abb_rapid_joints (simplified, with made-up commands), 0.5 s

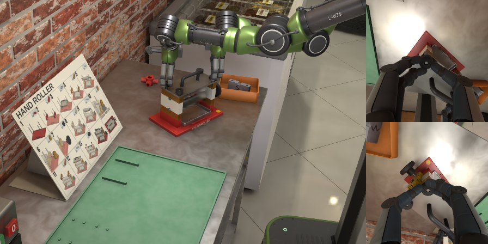R joints -24 18 90 -43 -109 -96, 547 -88 1009, 0 0 -100, -28 96 0, 12, tips 0 -17 144, 12 5 143, -12 19 146. L joints -13 48 39 39 -83 96, 705 4 1008, 0 1 -100, -7 -100 -1, 12, tips 0 16 144, 12 -19 146, -12 -6 143. Torso joints 762. Base. Camera 533 1580 1859, 6 -84 -54, -99 -11 7
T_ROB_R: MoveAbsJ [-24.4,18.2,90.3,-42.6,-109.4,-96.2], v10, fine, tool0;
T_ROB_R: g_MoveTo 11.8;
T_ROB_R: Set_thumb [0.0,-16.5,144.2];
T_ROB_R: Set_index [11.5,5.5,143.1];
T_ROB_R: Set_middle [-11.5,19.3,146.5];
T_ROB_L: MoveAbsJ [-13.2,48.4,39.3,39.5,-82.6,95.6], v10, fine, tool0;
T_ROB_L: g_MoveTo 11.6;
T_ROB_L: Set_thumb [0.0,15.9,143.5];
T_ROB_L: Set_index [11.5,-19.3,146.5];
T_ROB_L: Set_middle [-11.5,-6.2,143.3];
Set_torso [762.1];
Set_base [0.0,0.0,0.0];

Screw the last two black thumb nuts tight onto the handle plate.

T_ROB_R: MoveAbsJ [-24.4,18.5,89.8,-42.5,-109.5,-96.0], v10, fine, tool0;
T_ROB_R: g_MoveTo 0.0;
T_ROB_R: Set_thumb [0.0,2.0,136.0];
T_ROB_R: Set_index [11.5,6.6,143.2];
T_ROB_R: Set_middle [-11.5,-2.0,138.4];
T_ROB_L: MoveAbsJ [-13.1,48.8,38.5,39.5,-82.5,95.1], v10, fine, tool0;
T_ROB_L: g_MoveTo 0.0;
T_ROB_L: Set_thumb [0.0,-0.9,136.0];
T_ROB_L: Set_index [11.5,2.9,137.5];
T_ROB_L: Set_middle [-11.5,-7.2,143.3];
Set_base [0.5,0.0,0.0];
